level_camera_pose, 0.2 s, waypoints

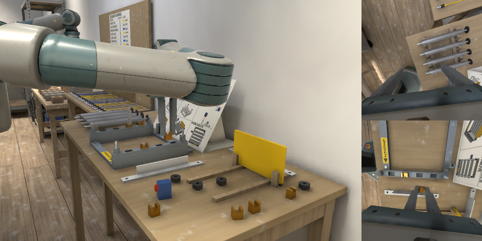R -42 263 912, 1 100 -1, 90 0 44, 23. L -497 125 1360, 0 100 0, 91 0 41, 128. Base. Camera 375, 0 24 97, 100 -1 0
R490566478501600499590500544023 L376531590500600500591500541128 B500500500

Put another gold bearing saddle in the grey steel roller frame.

R482569485500600500586500551012
